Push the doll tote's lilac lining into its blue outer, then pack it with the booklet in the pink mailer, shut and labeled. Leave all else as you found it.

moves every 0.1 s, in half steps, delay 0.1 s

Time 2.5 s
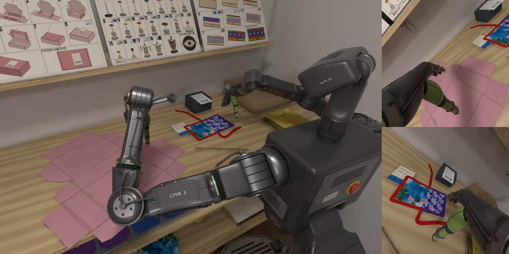C535 R549647495500600498458502591096t515488623i521606624m504606625r487607622l472604602e633622481 L459632428500600499540499408096t515512623i521394624m504394625r487393622l472396602e464630346

R492512475484492509500e508498501
R490512469481490511500e511500501
R489514462475488513500e513508500
R488512455470488514500e516508500
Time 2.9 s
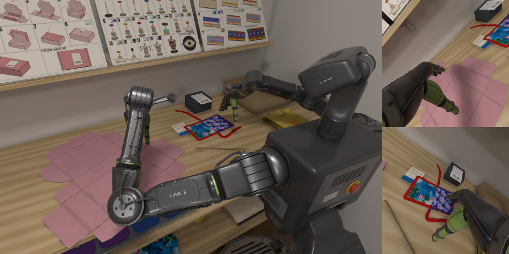C535 R547650490495599487453510588096t515488623i521606624m504606625r487607622l472604602e635622482 L459632428500600499540499408096t515512623i521394624m504394625r487393622l472396602e464629346

R486510446466488518500e518508500
R485506442463488521500e518508500
R487498438457490523500e523510499
R486490433452492524500e524512498
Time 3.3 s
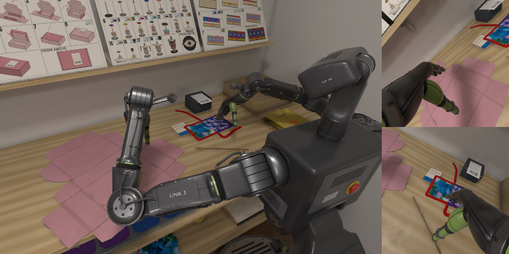C535 R543652478485591462443524579096t515488623i521606624m504606625r487607622l472604602e639623482 L459632428500600499540499408096t515512623i521394624m504394625r487393622l472396602e464630346

R487478432448496528500e524508498
R488466437444498529500e529514497
R491454442439502530500e529512497
R491442452438508532500e533512496
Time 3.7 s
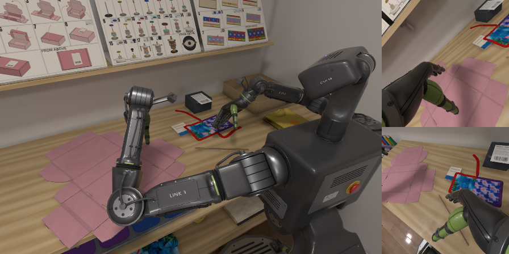C535 R539647462471565430434540564096t515488623i521606624m504606625r487607622l472604602e645626481 L459632428500600499540499408096t515512623i521394624m504394625r487393622l472396602e464629346

R494432465432512531500e535512494
R497424484429516531500e536512493
R498420504428522529500e533512493
R501420526425528526500e535514492
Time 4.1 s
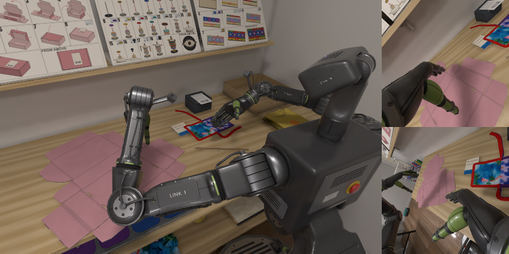C535 R536631454454515413428552547096t515488623i521606624m504606625r487607622l472604602e652628480 L459632428500600499540499408096t515512623i521394624m504394625r487393622l472396602e464629346

R506424550421532524500e536512490
R511434572420538523500e535512489
R514442588413540518500e532514489
R516446594401536513500e524514491
